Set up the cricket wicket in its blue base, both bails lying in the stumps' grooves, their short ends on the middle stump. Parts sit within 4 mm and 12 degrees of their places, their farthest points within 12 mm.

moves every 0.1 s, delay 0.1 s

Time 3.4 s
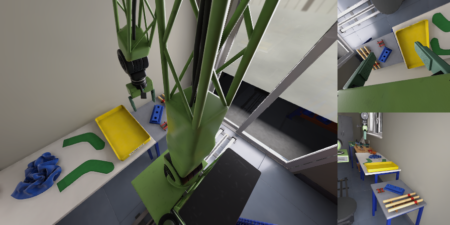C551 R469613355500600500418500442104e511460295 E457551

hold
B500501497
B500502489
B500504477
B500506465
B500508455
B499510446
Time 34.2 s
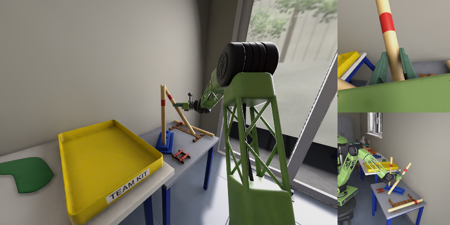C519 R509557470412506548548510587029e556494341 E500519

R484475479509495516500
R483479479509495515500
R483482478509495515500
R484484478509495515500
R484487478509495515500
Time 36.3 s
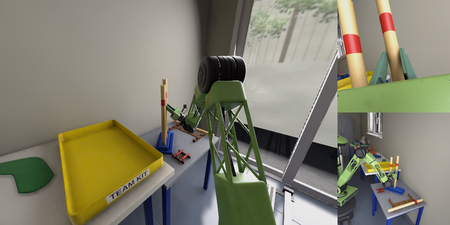C519 R491550446422443524529500596029e545501353 E500519

R500522500
R500518500
R500512501
hold
R500506500
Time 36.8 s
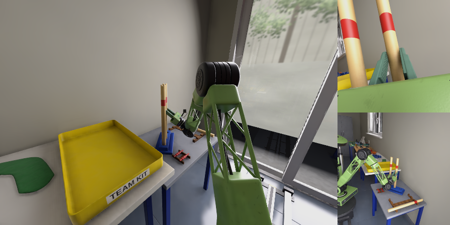C519 R491558446422442524529500596029e544505358 E500519

hold
R500506500499500499510
R500504501499500499509
R501501501499500499524
R501495499
hold
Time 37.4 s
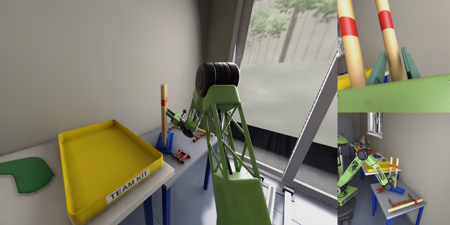C519 R491558446422443524529500596040e545505358 E500519

hold
hold
hold
R507500498
R515501496499500499496
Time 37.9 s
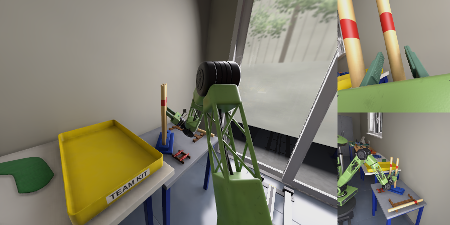C519 R492558446422443524529500596054e545504358 E500519

R526502494498501496500
R533504493496501492500
R535508499493502488500
R531513508491503485500
R525518518490504483500
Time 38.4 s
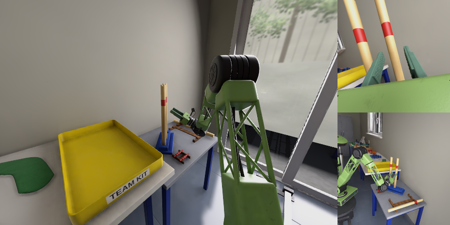C519 R507561444415456530532504595050e554500352 E500519

R519520525491504483500
R515522529491504483500
R514523531490505483500
R513522531490505483500
R513522530490505483500
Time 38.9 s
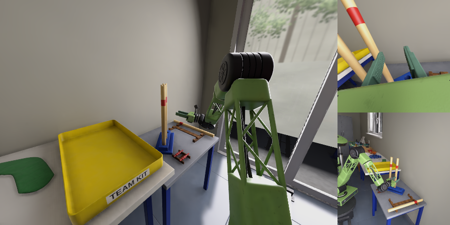C519 R517572459410490542541509591050e562499349 E500519

R514523530490505484500
R514523529491505484500
R514523530491505483500
R515522529490505483500
R516523529490505484500
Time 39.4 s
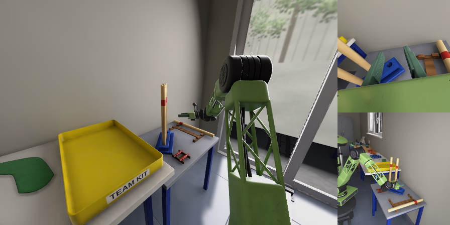C519 R524584475416525547551511585050e564501351 E500519

R516523529491505484500
R516522529491505483500
R516522528490506483500
R517522528491506483500
R517521528491505483500
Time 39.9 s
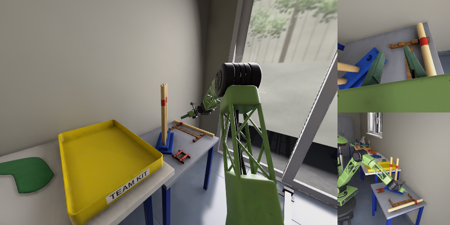C519 R533596490433557547562509578050e563506358 E500519

R517521528491505484500
R517521528492506484500
R518521530493505486500
R517521530494504489500
R513518524
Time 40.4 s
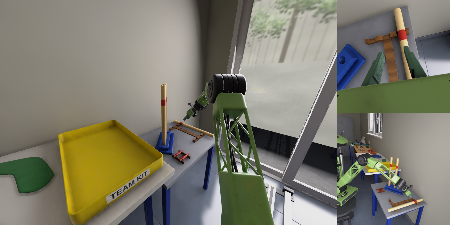C519 R544609508458581541570501571050e561518374 E500519

R507510516499501498500
R504504508
hold
hold
hold
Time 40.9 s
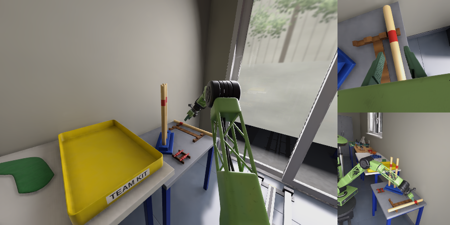C519 R546611512460582540571500570050e561522378 E500519

R500506500
R500513500
R500524500
R500529499
R500530500
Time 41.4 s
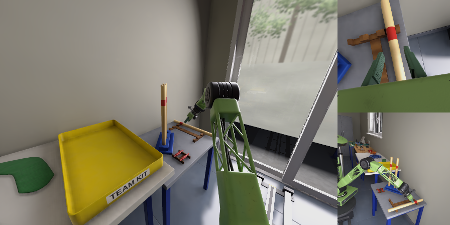C519 R546619512459582541571500570050e562523379 E500519

R500527500
R500522500
R500515499
hold
R500502500
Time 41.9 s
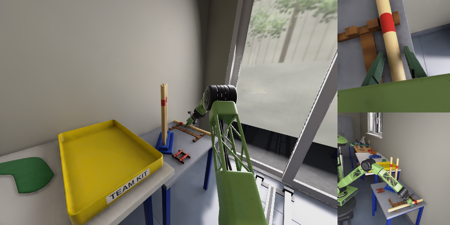C519 R546630512459582540571500570050e562527383 E500519

hold
R500500501500500500460
R500499501500500500460
R500500500500500500460
R500500500500500500462
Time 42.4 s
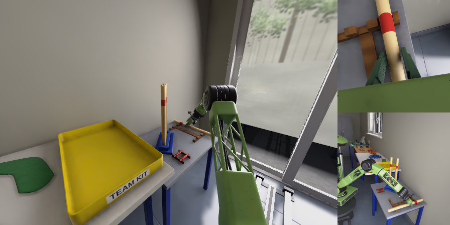C519 R546630512459582541571500570031e562528383 E500519

hold
R500500500
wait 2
R500493500
R500485500
R499472499501500501500
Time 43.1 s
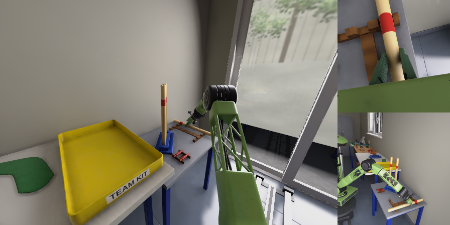C519 R546629512459582541571500570029e562527383 E500519

R497463497501499502500
R491454492504498506500
R484452489506497510500
R480451486508496513500
R478455484508496515500
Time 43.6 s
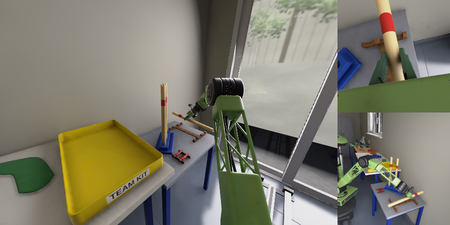C519 R540604508447571546568503573029e562517372 E500519

R478455483509496516500
R478456483509495515500
R479458483509495515500
R479458483509495516500
R479460483509495516500
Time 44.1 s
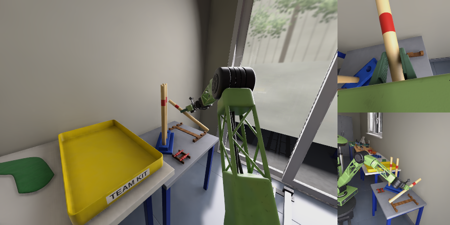C519 R529583500428547551561508579029e562509363 E500519

R478461483509495515500
R478463483509495515500
R478464482509495515500
R479466482509495516500
R480468483509495516500
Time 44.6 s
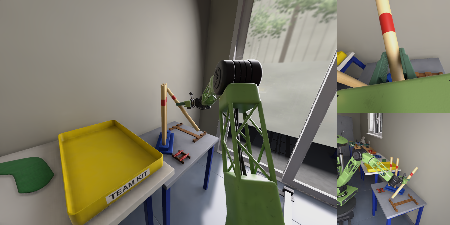C519 R516560489413512549550510586029e560503355 E500519

R480471483509495515500
R479472482509496515500
R479475481509496515500
R480477482509495515500
R480480482509495515500
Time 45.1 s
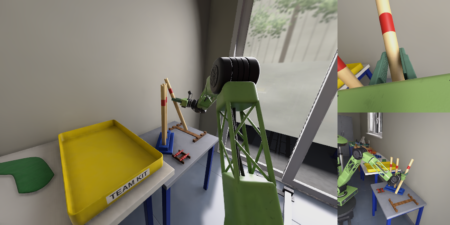C519 R506547481411482542541508591029e556502353 E500519

R479483482509495516500
R480486481509495516500
R481490482509495515500
R484498484508496513500
R486506487507496511500
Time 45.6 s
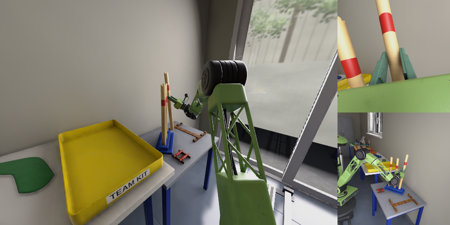C519 R495540470418449528531502595029e548505358 E500519

R491511492504497507500
R496513496502499503500
R499508499
hold
hold
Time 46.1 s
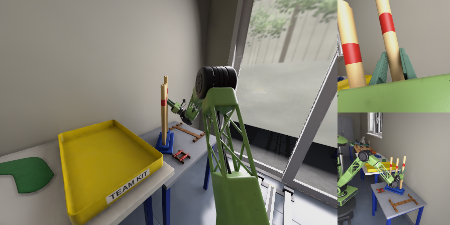C519 R492545468421443524529500596029e546508363 E500519

hold
R500505500
R500510499
R500513500500499501500
R500514500
R500519501
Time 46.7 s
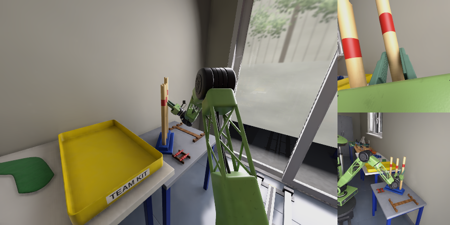C519 R492548468422442523529500596029e545510365 E500519

R500522500
R500523500
R500519500
R500512501
hold
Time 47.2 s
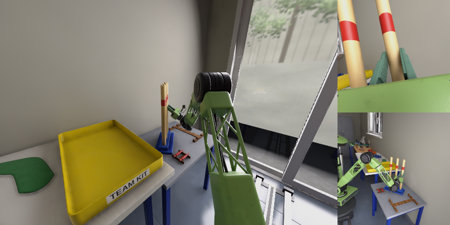C519 R492557467422442523528500596029e545514369 E500519

hold
R500504501499500499510
R500502501499500499525
R501500500
R501498499500500500500
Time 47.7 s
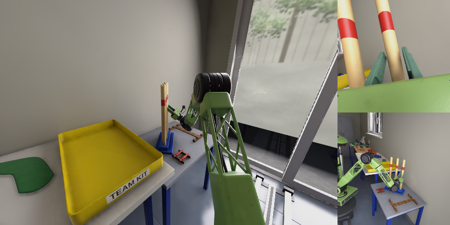C519 R492557468422443523528500596048e545514369 E500519

R500500500
hold
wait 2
R506500498
R514500496500501499468
R525501493501503495500
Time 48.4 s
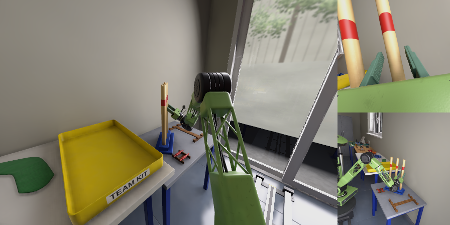C519 R494557467422443524529500596054e547513368 E500519

R531503490503505490500
R530506488504508486500
R524510486504509482500
R519514483505509480500
R515518481505508480500
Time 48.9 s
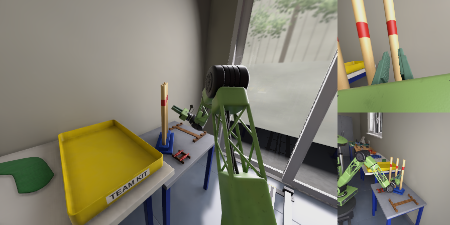C519 R507560462415458530538489592022e556506360 E500519

R509521479505507479500
R505522478506506479500
R504522477506505479500
R505524478505505478500
R505522477505504478500
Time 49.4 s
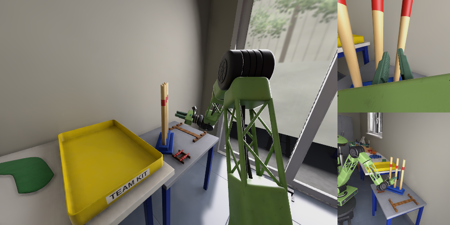C519 R512571450409488539541464584022e560497345 E500519

R505523477505502478500
R505523477505501478500
R506523477505501478500
R506523476505500478500
R507523476505500478500
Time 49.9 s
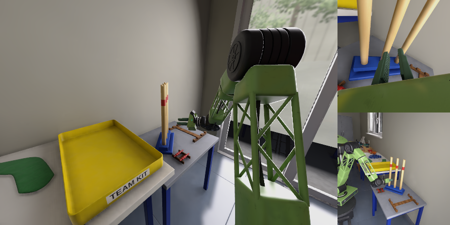C519 R516585437413523544523440577022e559487327 E500519

R507523476504499478500
R507522476504498477500
R508523476503497477500
R508521476503496478500
R508522476502495478500
